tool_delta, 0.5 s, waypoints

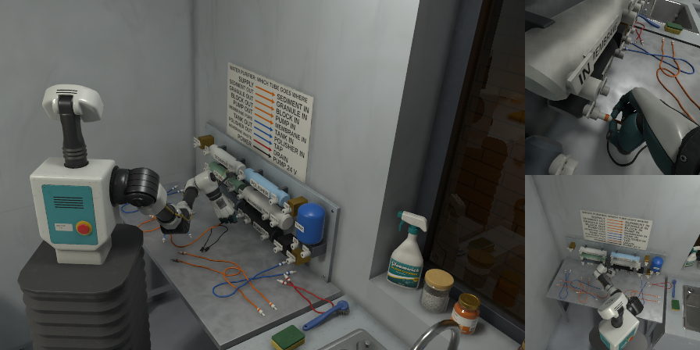R -83 1097 1781, 23 90 38, 54 21 -82, 0, tips 15 38 106, 19 54 109, 6 45 63, -10 43 56, -22 42 51. Base. Camera 1970, 2 44 90, 100 -5 0

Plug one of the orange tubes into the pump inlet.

R505499500500501500500t503509495i502490494m500500501r500500501l500500500 B500500500
